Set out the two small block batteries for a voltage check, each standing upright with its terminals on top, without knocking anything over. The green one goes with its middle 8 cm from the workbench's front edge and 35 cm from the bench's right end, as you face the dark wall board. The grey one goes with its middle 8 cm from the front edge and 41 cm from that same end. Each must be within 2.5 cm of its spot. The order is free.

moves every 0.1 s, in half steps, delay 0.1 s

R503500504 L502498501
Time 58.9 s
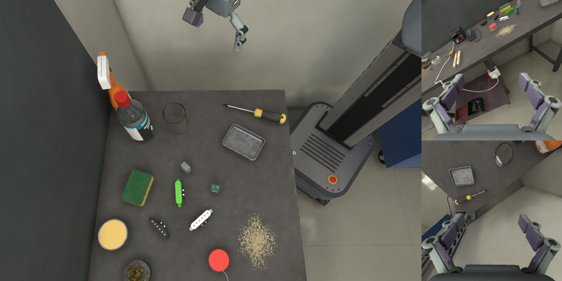C570 R501630365500600500422500562106e536595436 L623681213409541508525539589106e709651282

R497516489495500504500e500498500
R490542465489502512460e503486504
R482570442480502519460e499510497
R480588426476504523460e495574488
R475596417472504525462
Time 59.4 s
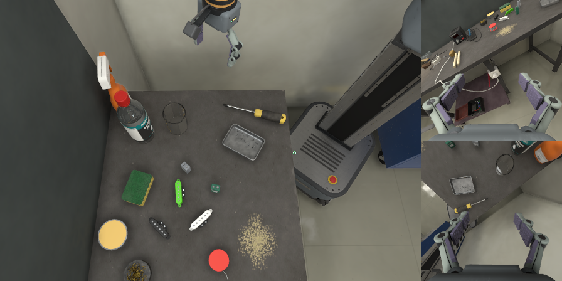C570 R498639358493599493423499563085e536595436 L623682213409541508525539589106e709650282

R472598411469504526500
R472598411469504526500
R474598412469504526500
R474598412471504527500
R474598412471504527500
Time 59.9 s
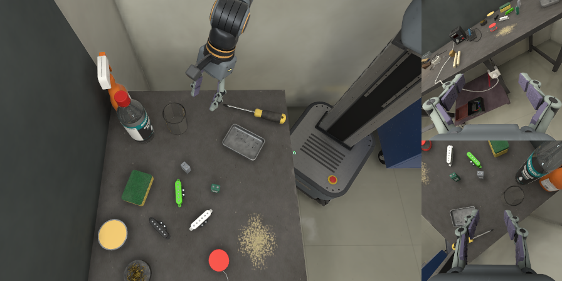C570 R492661339474593472425499566054e538626428 L623682213409541508525539589106e709651282

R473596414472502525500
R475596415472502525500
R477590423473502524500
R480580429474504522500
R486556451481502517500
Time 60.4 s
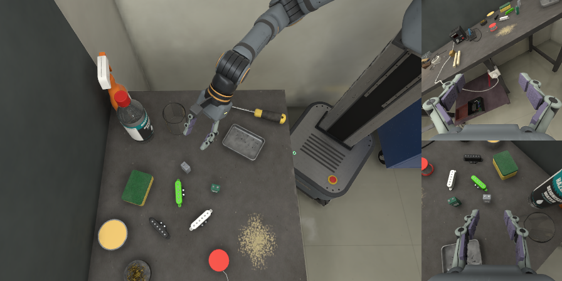C570 R486683320458579455426500567054e553653413 L623682213409541508525539589106e709651282

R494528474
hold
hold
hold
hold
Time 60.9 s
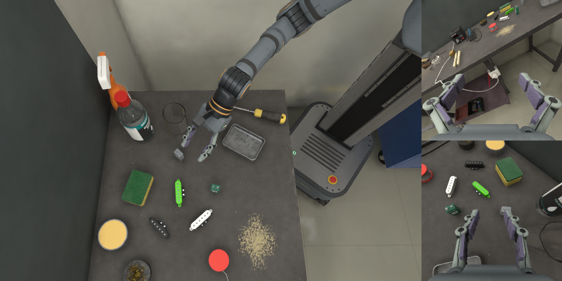C570 R484688315454573450427500568054e560659408 L623682213409541508525539589106e709651282

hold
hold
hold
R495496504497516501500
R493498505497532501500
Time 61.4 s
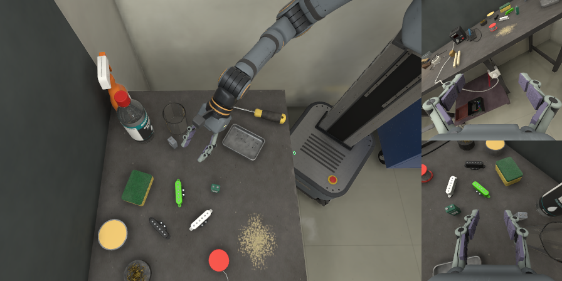C570 R484688315453573450427500568054e560659408 L623682213409541508525539589106e709651282

R491498504499542502500
R491498504500544500500
R491498504500544500500
R490500506500546500480
R490500506500544500500
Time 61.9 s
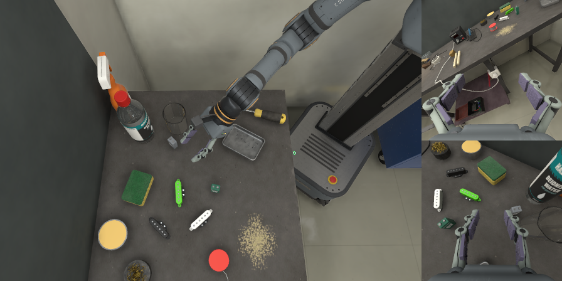C570 R482688316440573467452500588054e564663399 L623682213409541508525539589106e709651282

R492500507500544500500
R492500507500544500500
R493498505501544503500
R493500505501544503500
R493498505500544500500
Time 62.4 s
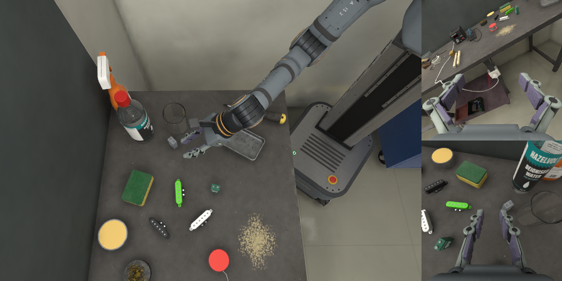C570 R480689317432573489484500599034e569664386 L623682213409541508525539589106e709651282

R490498506500544500500
R490498506500544500500
R492500507499544502500
R493500505499544502500
R494500506500544500500
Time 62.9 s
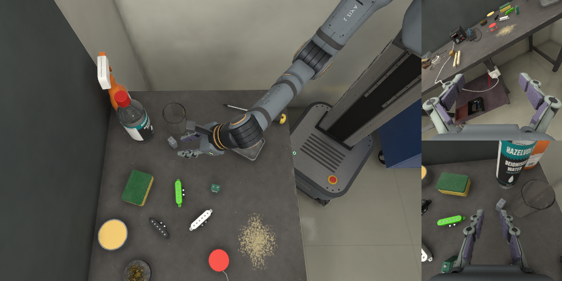C570 R478689317432572512519501598034e569661373 L623682213409541508525539589106e709651282

R493498505500544500500
R493498505500544500500
R493498505500542500500
R497498505500528500500
hold
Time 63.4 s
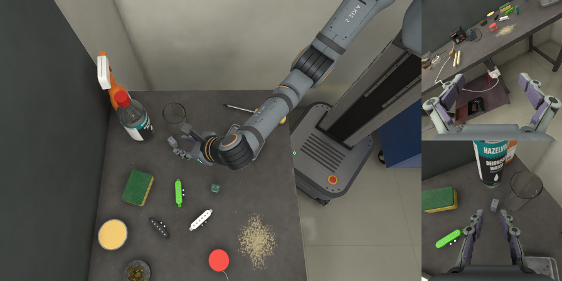C570 R476689318440572535550500586034e564653361 L623682213409541508525539589106e709651282

hold
R501498503500500500500
hold
hold
R489518512
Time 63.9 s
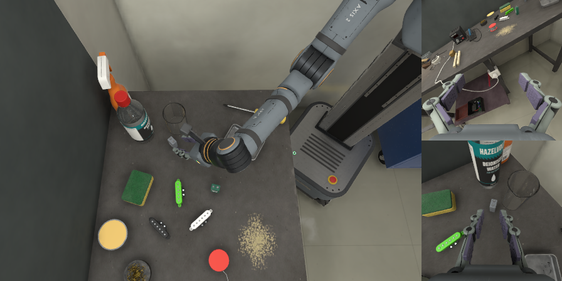C570 R476689318441572536553500585034e563651359 L623682213409541508525539589106e709650282

R479536520500502500500
R471550527
R469550526500502500500
R471546523
R475540520500500500500
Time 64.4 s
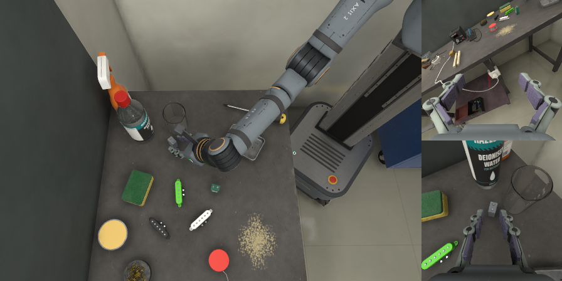C570 R470698322442572538554500584034e560650360 L623682213409541508525539589106e709651282

R482530515
R486522513
hold
hold
hold
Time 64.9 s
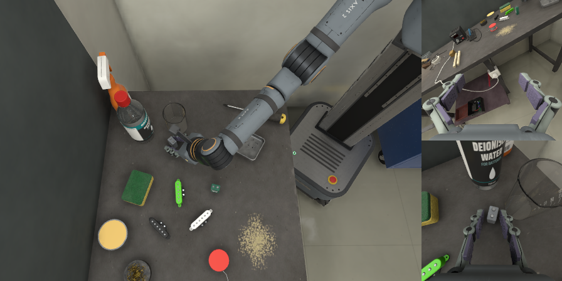C570 R467704325442572538554500584034e557648360 L623682213409541508525539589106e709650282

R501498503
hold
R501498503500500500466
hold
hold
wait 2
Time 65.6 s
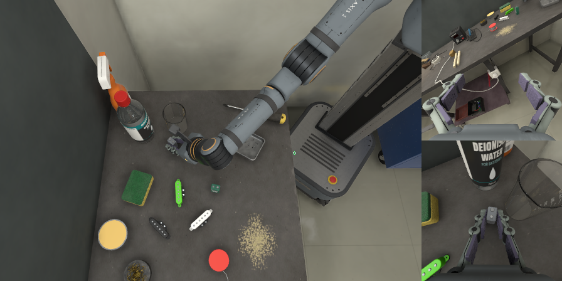C570 R467704325442572538554500584016e557648360 L623682213409541508525539589106e709650282

hold
R501494503
R501478503
R502456501
R504432500
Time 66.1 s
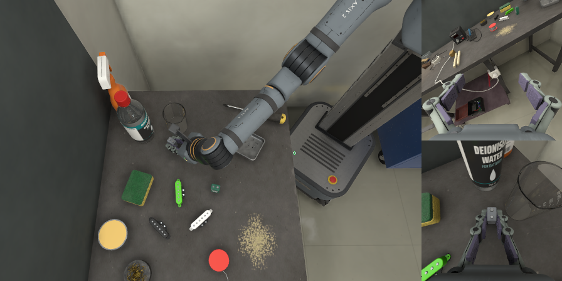C570 R467702324442572537554500584016e557648360 L623682213409541508525539589106e709651282

R508418498
R519416490
R530428483
R527454485
R515478494
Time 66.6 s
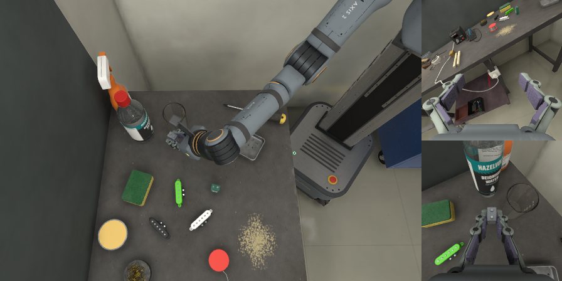C570 R470686322441572537554500584016e559650361 L623682213409541508525539589106e709650282

hold
hold
hold
R523498488500486500500
R544498472500470500500
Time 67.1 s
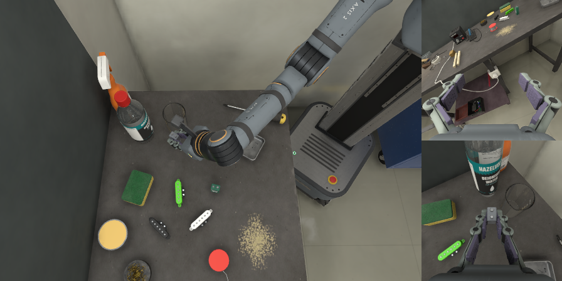C570 R471685321442572538554500584016e560650360 L623682213409541508525539589106e709651282

R557500463500458500500
R556498465499456502500
R554500466500454500500
R551502467500454500500
R551500467500454500500
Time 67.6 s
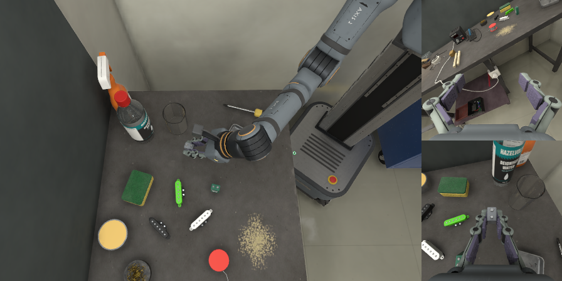C570 R483685313432572517524500597016e571659365 L623682213409541508525539589106e709650282

R551500467500456500500
R551500467500456500500
R553500468500454500500
R553500468500454500500
R553500468500454500500
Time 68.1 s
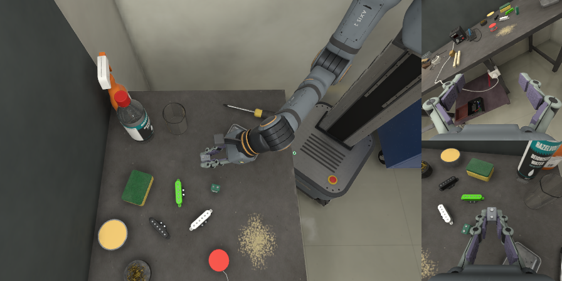C570 R495685305431572492489499599016e582665370 L623682213409541508525539589106e709651282

R551500467498454499500
R551500467498454499500
R553500468498454499500
R553500468500454500500
R553500468500454500500
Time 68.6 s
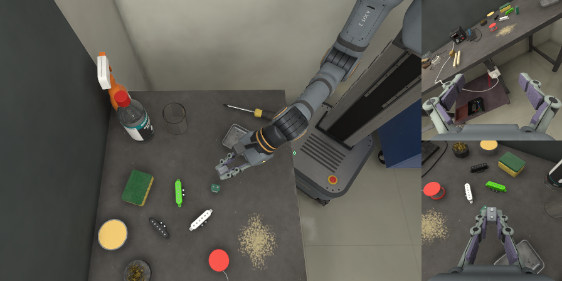C570 R507685297438572469455500589016e591668375 L623682213409541508525539589106e709651282

R553500468500454500500
R553498468498454499500
R553500468499454497500
R553498468498454499500
R553500468500454500500
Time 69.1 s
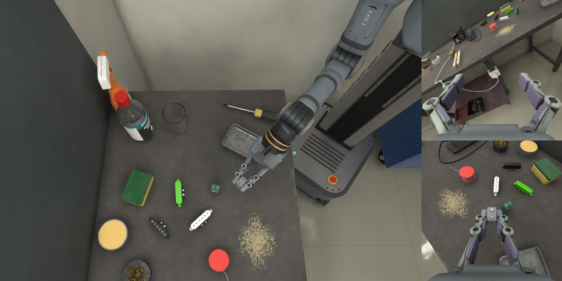C570 R519685289453572449426499568016e596669378 L623682213409541508525539589106e709651282

R554500469500454500500
R554502469501454498500
R554506469499454497500
R552512469499454497500
R548522472498454499500
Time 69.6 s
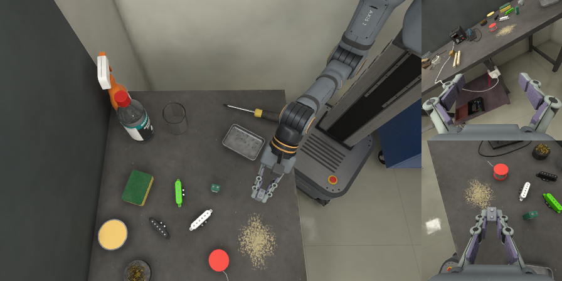C570 R531686282473572436407499538016e597669378 L623682213409541508525539589106e709651282

R542534478498454499500
R532548484500454500500
R521558491500456500500
R511560497500464500500
R505558503501474498500
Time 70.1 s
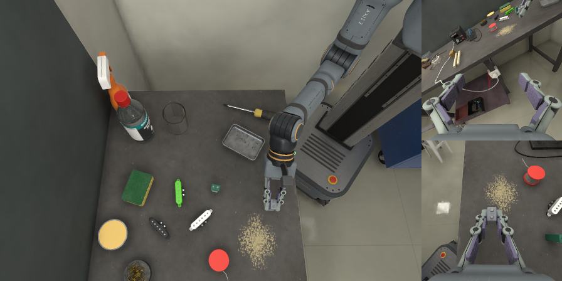C570 R539696277497572431400499503016e592669379 L623682213409541508525539589106e709651282

R503546504501484498500
R501534503
R500518504500496500500
hold
R500502504
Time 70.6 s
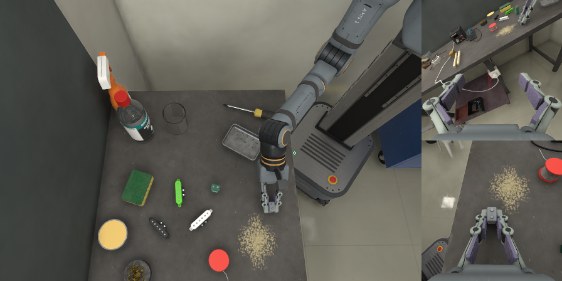C570 R540704277505572431400500493016e588669380 L623682213409541508525539589106e709651282

hold
R499502502
R499502502500500500521
hold
hold
hold
